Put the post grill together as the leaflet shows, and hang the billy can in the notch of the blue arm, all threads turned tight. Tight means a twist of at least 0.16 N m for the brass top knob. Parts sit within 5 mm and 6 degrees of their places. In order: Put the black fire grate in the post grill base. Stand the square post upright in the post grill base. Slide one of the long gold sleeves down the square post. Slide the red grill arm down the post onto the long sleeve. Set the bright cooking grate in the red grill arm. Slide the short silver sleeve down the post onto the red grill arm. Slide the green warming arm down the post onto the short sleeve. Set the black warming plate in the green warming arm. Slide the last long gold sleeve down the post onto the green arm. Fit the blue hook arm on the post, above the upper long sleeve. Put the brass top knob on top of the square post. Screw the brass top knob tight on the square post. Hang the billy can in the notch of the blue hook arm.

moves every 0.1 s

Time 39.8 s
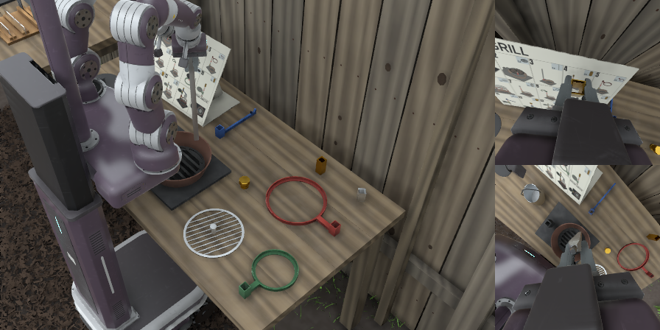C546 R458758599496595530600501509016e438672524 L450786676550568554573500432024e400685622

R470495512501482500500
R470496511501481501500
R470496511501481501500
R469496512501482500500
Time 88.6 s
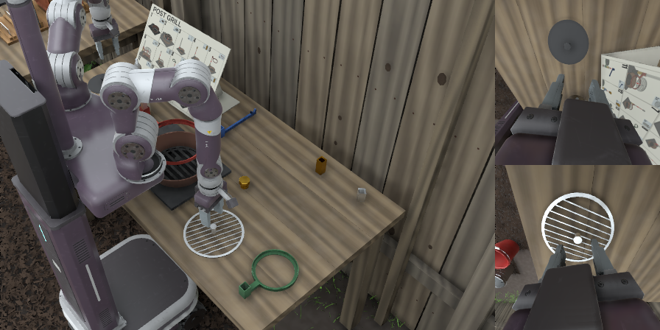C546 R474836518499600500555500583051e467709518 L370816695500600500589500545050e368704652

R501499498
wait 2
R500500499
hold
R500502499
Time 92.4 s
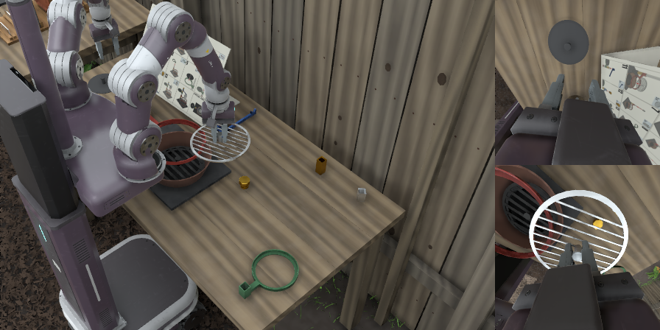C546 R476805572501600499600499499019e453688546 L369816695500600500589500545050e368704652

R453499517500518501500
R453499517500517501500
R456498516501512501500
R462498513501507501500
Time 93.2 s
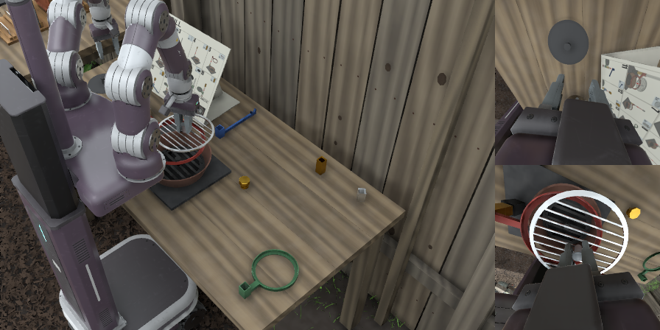C546 R450805582500600499596500472019e440687551 L370816695500600500589500545050e368704652

R490507502502501501500
R481516506504501502500
R480520506504501502500
R483520505503502502500
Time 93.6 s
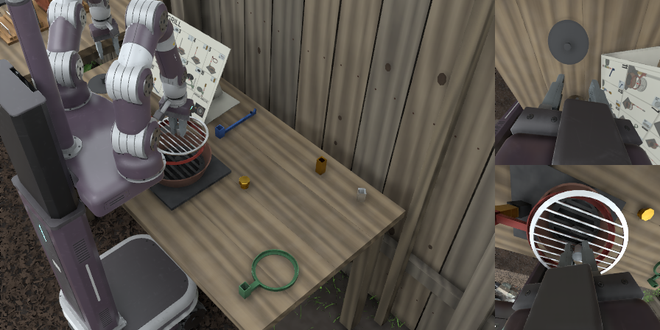C546 R444811584498600503595503470019e439690556 L369816695500600500589500545050e368704652

R490518502
R496515499501500501500
R498510499
R499506500501500500500
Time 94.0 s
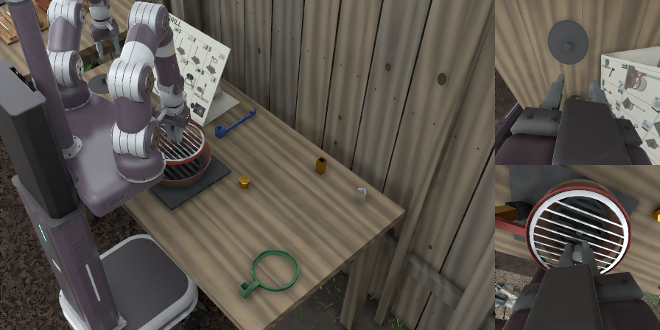C546 R442819585496600505595505470019e439695560 L370816695500600500589500545050e368704652

hold
hold
R499501499
hold
R500502499500500500531
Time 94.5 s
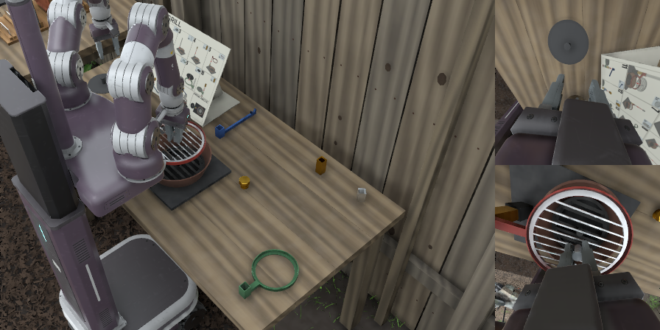C546 R441819585496600505595505469019e438696560 L370816695500600500589500545050e368704652

hold
hold
hold
R501496499501500500500
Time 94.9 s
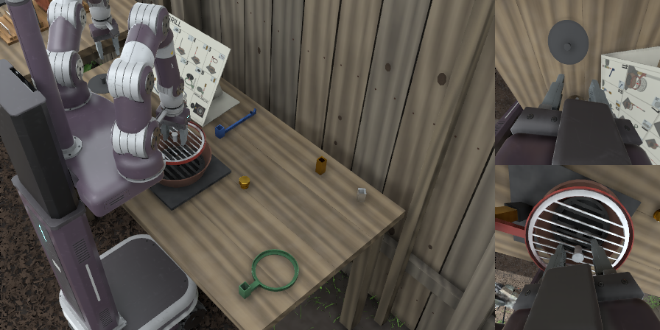C546 R441820585496600505595505469050e439696561 L369816695500600500589500545050e368704652

R505480499505502499500
R511467498508505498500
R522474495507511497500
R534490492505516498500
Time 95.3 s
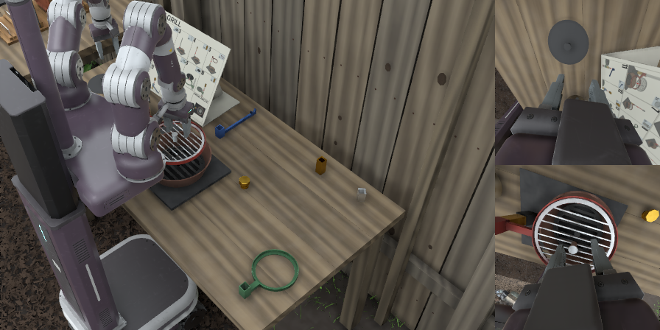C546 R447810585500599514592506462050e439689551 L369816695500600500589500545050e368704652

R540501492503518498500
R542507491502519497500
R543509490502519496500
R544510488502518495500
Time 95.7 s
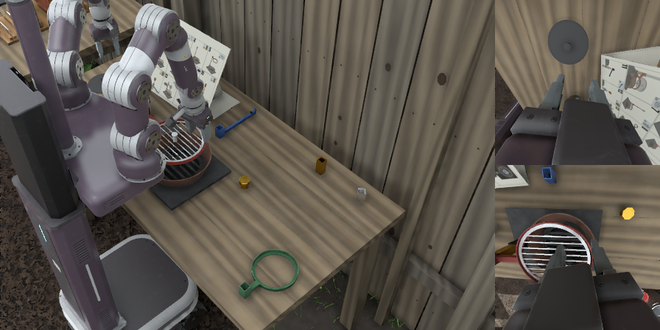C546 R462811583506598517581505441050e447691549 L370816695500600500589500545050e368704652

R547510487502518494500
R550511486502518494500
R552512486502518493500
R554512485501518491500
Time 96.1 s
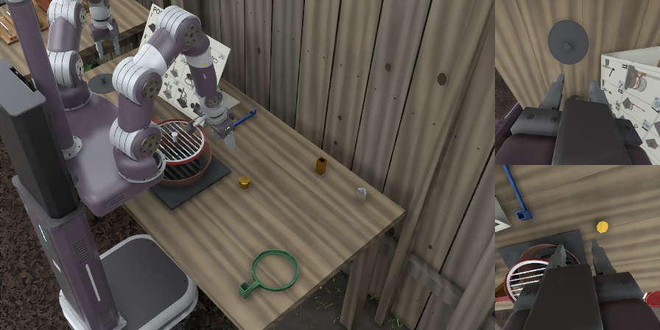C546 R483815578518597517563503422050e460694552 L370816695500600500589500545050e368704652

R554512485500517490500
R556512485499516490500
R556511485499515489500
R555511484498514489500
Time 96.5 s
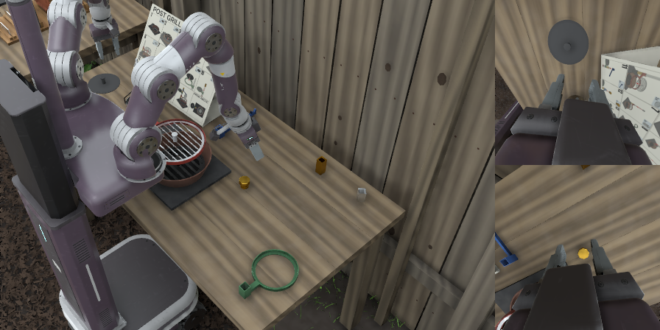C546 R510821572536593510540495408050e473701554 L370816695500600500589500545050e368704652

R556510484498514489500
R556510485498514489500
R555510485499512490500
R555511486501511491500
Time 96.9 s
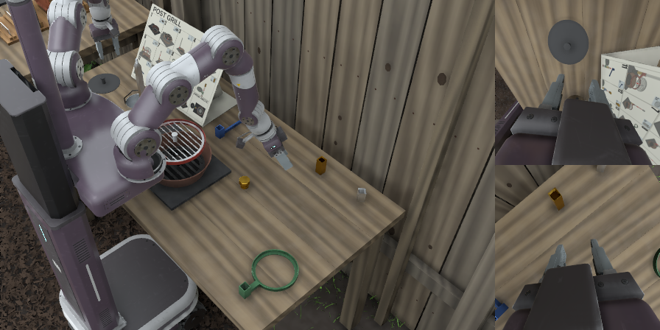C546 R534826566549587500520488403050e485711553 L370816695500600500589500545050e368704652

R555510486502510492500
R555510487503509492500
R554510487504508491500
R554510487504507490500
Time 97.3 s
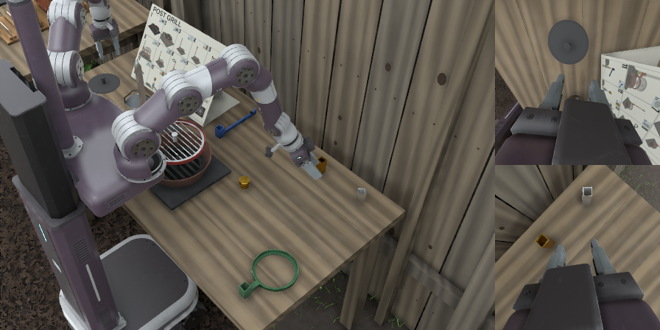C546 R557831561558581496505491401050e494722549 L370816695500600500589500545050e368704652

R555509487504506490500
R555509488505506490500
R552509488505505489500
R545507489504504489500
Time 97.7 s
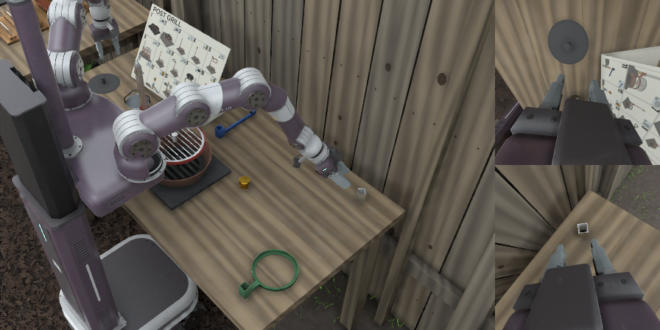C546 R581835556569572495495497400050e502738545 L370816695500600500589500545050e368704652

R527503494502503493500
R509500498
hold
hold
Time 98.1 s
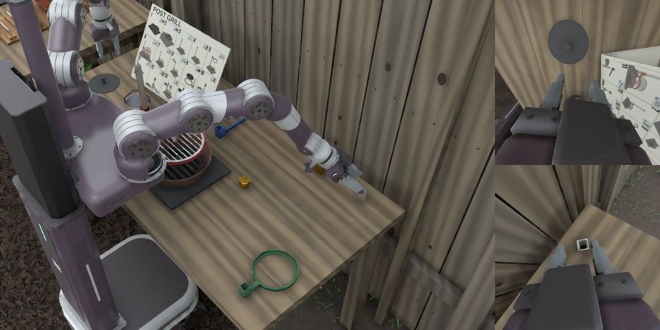C546 R588836554573568494492499400050e503743543 L370816695499600500589500545050e368704652

hold
hold
R499500499
hold
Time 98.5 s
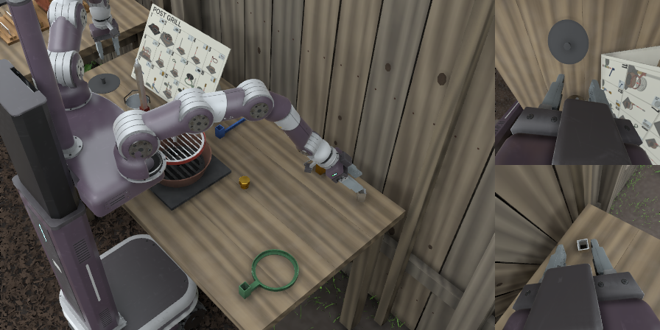C546 R588836554573568494493499400050e503744543 L370816695499600500589500545050e368704652

hold
hold
R504514493501504500500
R510528487501508500500
R514530488500507500500
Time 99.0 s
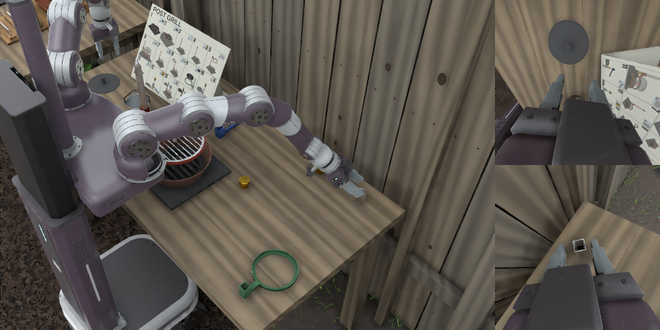C546 R590842552572568490487500401050e504751543 L369816695500600500589500545050e368704652

R515522493
R509511496
hold
hold
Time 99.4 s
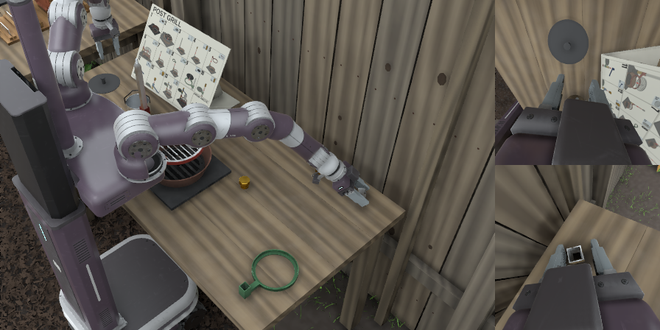C546 R594848550572568488484500401050e504761542 L370816695499600500589500545050e368704652

R499499500500500499460
R499500499500500499460
R499500499501500500460
R499499499501500500490
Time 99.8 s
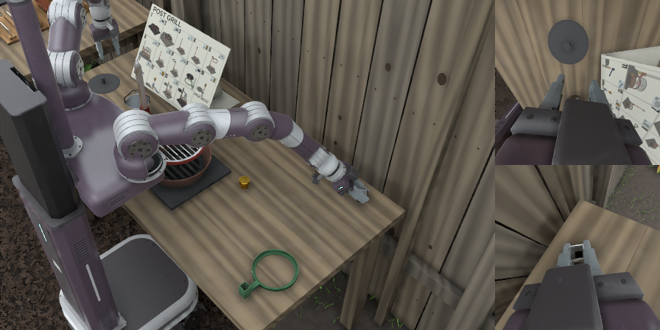C546 R594848550573568489484500401023e504761542 L370816695499600500589500545050e368704652

R498496499500500500490
R494479501499500502490
R488462503498498503500
R476462507494493505500
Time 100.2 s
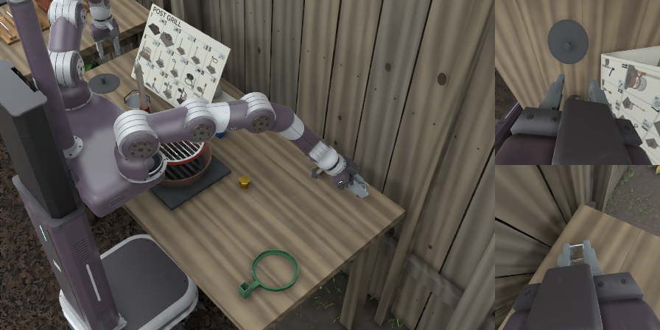C546 R593843551572569488485499401024e504751543 L370816695499600500589501545050e368704652

R465473510490489506500
R460481513489486505500
R459485514490484504500
R458486514491483504500
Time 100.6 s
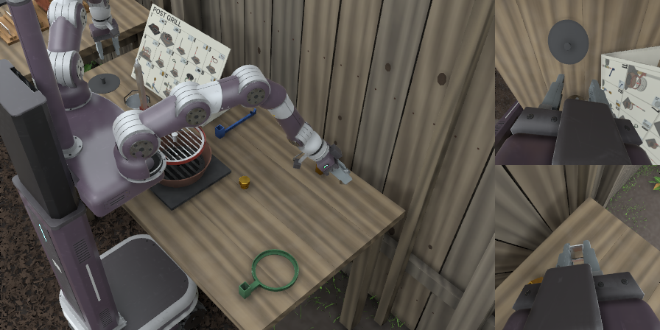C546 R576831557569572492506484402024e500732547 L370816695499600500589501545050e368704652

R458486514492483504500
R458486515494483504500
R457485516495482503500
R457485516496481503500
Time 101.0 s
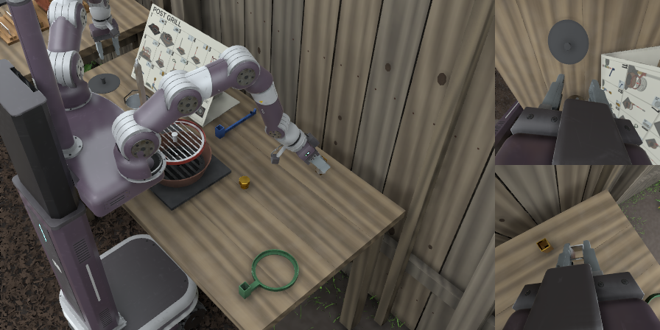C546 R561826562566575501528475407024e493719549 L370816695499600500589501545050e368704652

R457486517497481503500
R456486517499481503500
R455485517500481503500
R455485517501481503500
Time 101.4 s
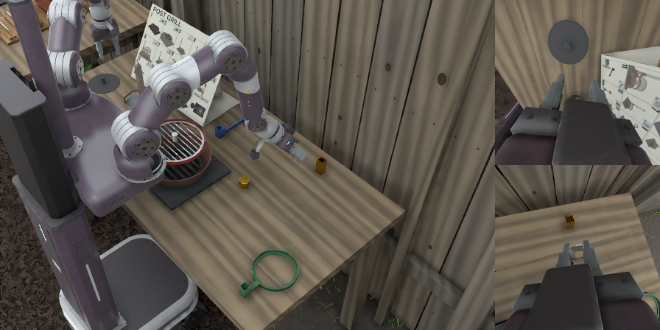C546 R539819571561578518557474422024e484709549 L370816695499600500589501545050e368704652

R456485518502481504500
R456485518503481504500
R456485517504481504500
R455485517505481504500
